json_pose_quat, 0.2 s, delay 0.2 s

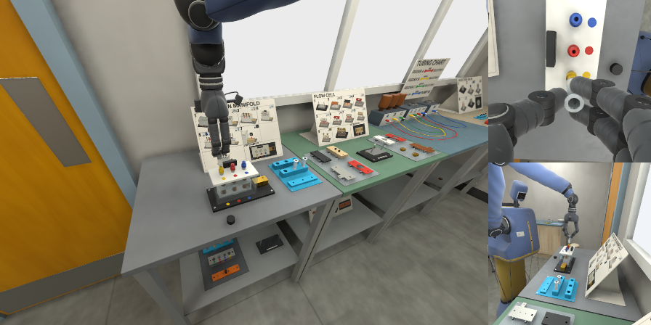R 602 67 1115, -1 -1 -100, -94 -35 2, 0, tips 0 -13 176, 15 9 178, -15 10 178. Base. Head -1 34. Camera 144 -5 1376, 82 -2 -57, -2 -100 0
{"arm": {"position": [0.602, 0.067, 1.115], "rotation": [0.007, 0.822, -0.569, -0.004], "gripper": 0.000, "thumb": [0.000, -0.013, 0.176], "index": [0.015, 0.009, 0.178], "middle": [-0.015, 0.010, 0.178]}, "base": [0.000, 0.000, 0.000], "head": [-0.023, 0.599]}

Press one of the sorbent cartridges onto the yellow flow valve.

{"arm": {"position": [0.603, 0.066, 1.109], "thumb": [0.000, -0.007, 0.174], "index": [0.015, 0.004, 0.176], "middle": [-0.015, 0.006, 0.177]}, "head": [-0.022, 0.599]}
